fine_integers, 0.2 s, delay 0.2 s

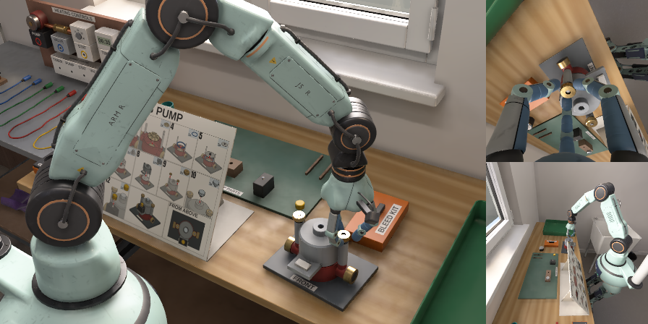R 321 -343 136, 0 0 -100, -42 91 0, 26, tips 0 -20 146, 18 10 147, -19 11 147. Base. Camera -443 -704 936, 63 50 -59, 57 -82 -7
32080,-34258,13603,6805,-30655,-46,2586,0,-2046,14623,1756,976,14677,-1931,1103,14690,0,0,0

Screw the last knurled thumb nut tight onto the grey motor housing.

32078,-34274,13591,2440,-31310,-51,2144,0,-1303,14649,1617,932,14703,-2031,1103,14690,8,2,3
